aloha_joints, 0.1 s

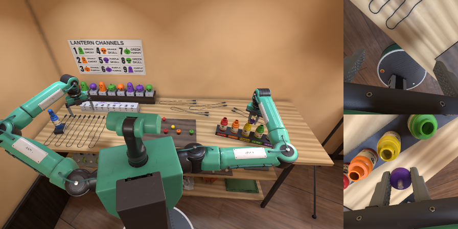R joints 84 106 -70 93 -87 104 -138, 325 -735 190, -1 1 -100, -82 -58 0, 30. L joints 127 52 -107 98 -66 99 -118, 557 308 303, 0 0 -100, 29 -96 0, 110. Torso joints 554. Base. Camera -415 -48 1010, 74 -15 -65, -22 -97 -2
[2.208, 0.908, -1.866, 1.714, -1.159, 1.727, -2.060, 1.00, 1.458, 1.857, -1.222, 1.630, -1.515, 1.815, -2.400, 0.27, 0.554, 0.000, 0.000, 0.000]

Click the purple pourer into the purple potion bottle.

[2.208, 0.907, -1.866, 1.714, -1.159, 1.728, -2.060, 1.00, 1.425, 1.854, -1.193, 1.454, -1.557, 1.818, -2.499, 0.00, 0.554, 0.000, 0.000, 0.000]
